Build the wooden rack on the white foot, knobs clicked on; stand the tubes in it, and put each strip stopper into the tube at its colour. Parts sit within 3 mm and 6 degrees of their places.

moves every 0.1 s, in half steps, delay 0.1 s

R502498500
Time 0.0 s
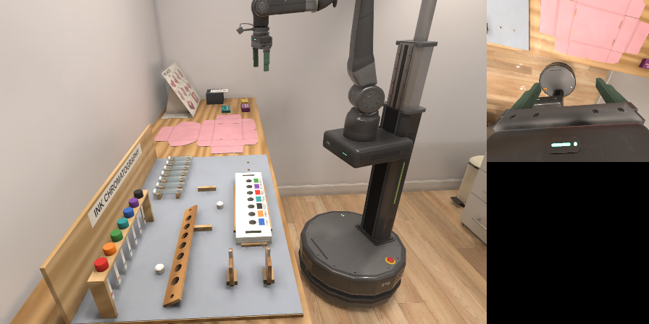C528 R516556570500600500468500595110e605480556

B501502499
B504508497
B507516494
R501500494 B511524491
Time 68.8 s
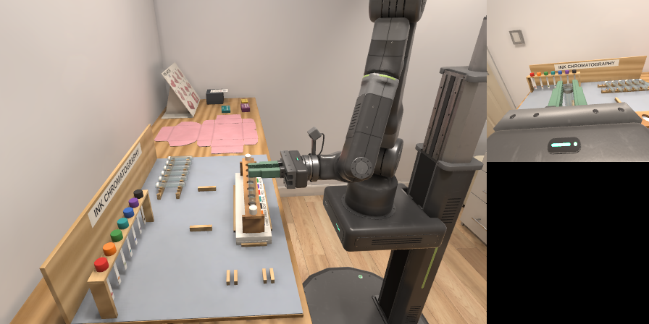C528 R500588401400500496496499600018e577497415

R500546502
R500558502
R500556500
R500544502
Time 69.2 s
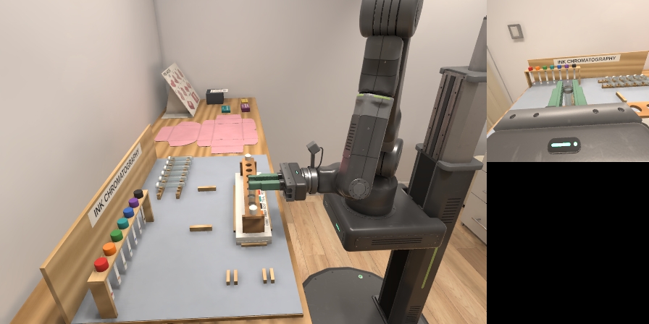C528 R500599401400500496496499600018e566507398

R500534502
R500524504
R500514502
hold
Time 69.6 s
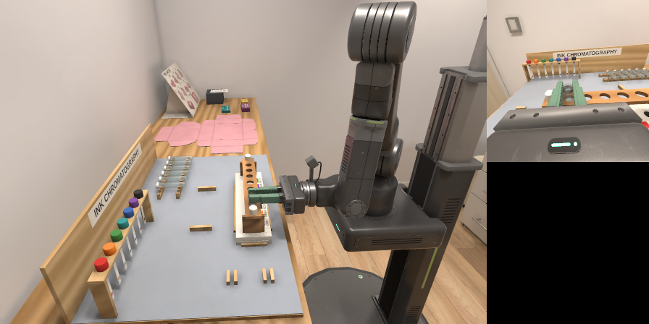C528 R500606401400499496496499600018e561513390

R500502502500500498500
hold
R500502502500500498510
R502502502500500498506
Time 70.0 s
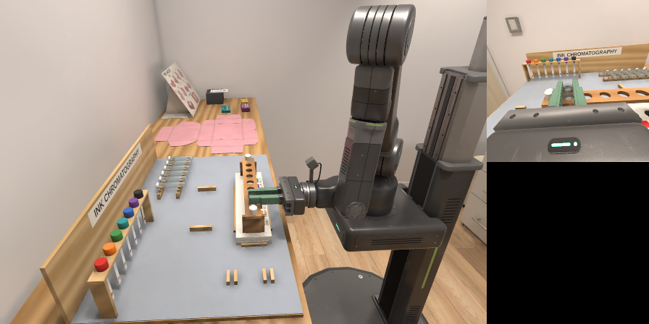C528 R500606401400499496496499600018e561513391

hold
hold
R500496502
R498476502
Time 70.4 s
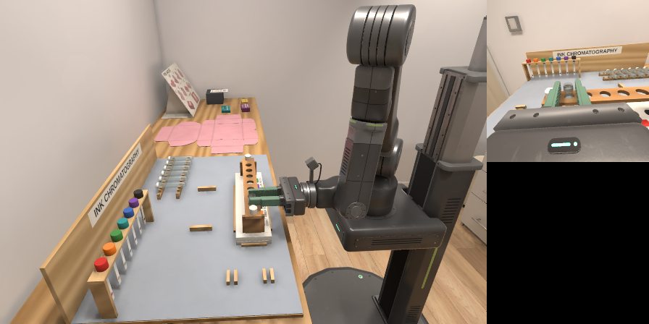C528 R500606401400500496496499600024e562513391

R496458504500500498505
R483454514501498492500
R465458524500498484500
R444474537499496474500
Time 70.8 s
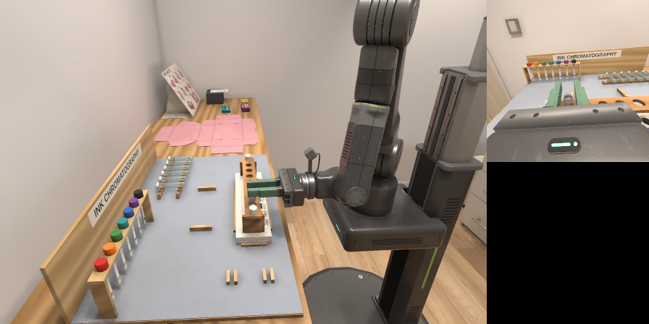C528 R497598402400504495495499600028e570500411

R429492544500492466500
R423504547500490464500
R423508547498490464500
R425512547496492464500
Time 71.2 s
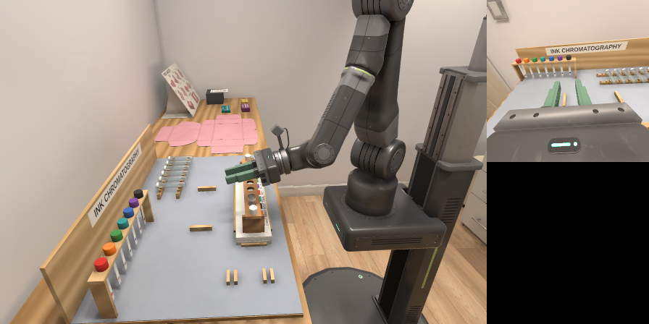C528 R481596412405528489489501599029e575494431

R427514547496492464500
R431514544496492464500
R436516542496492462500
R442518539496494462500
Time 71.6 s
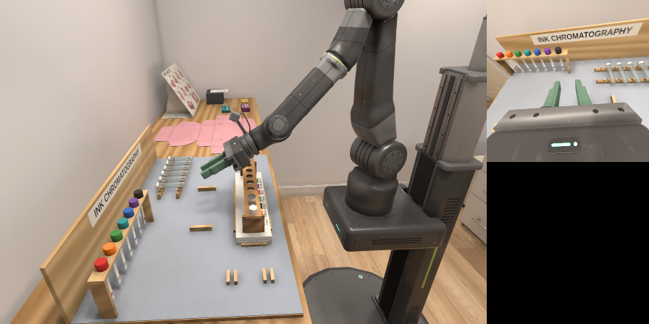C528 R465599422417552482484508598029e570495437

R444518539498496464500
R446520538500496464500
R448520538500498462500
R450518538500500462500
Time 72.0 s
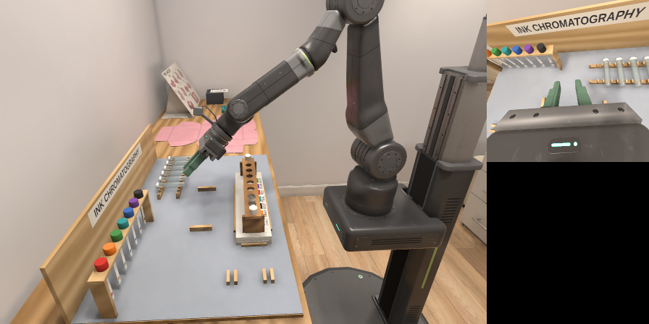C528 R452603430436573478484515598029e558499439

R452518536502500464500
R454518536506502465500
R456518535508504465500
R456518535510504465500
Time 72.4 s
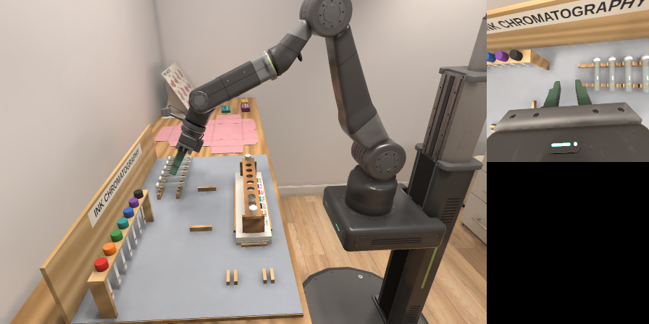C528 R441607439459589481489516598029e541507440

R456520537512502464500
R456520537514502466500
R456522535514504468500
R460530535515504472500
